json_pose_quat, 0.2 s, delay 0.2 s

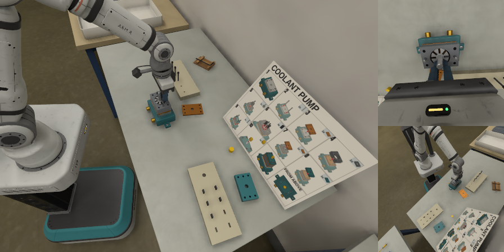R 502 184 100, 1 1 -100, -35 94 0, 11. Base. Camera 526 -362 693, 9 56 -83, 100 -8 5
{"arm": {"position": [0.502, 0.184, 0.100], "rotation": [0.006, -0.178, 0.984, 0.002], "gripper": 0.011}, "base": [0.000, 0.000, 0.000]}

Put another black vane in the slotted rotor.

{"arm": {"position": [0.503, 0.181, 0.135], "rotation": [0.006, -0.149, 0.989, 0.001]}}
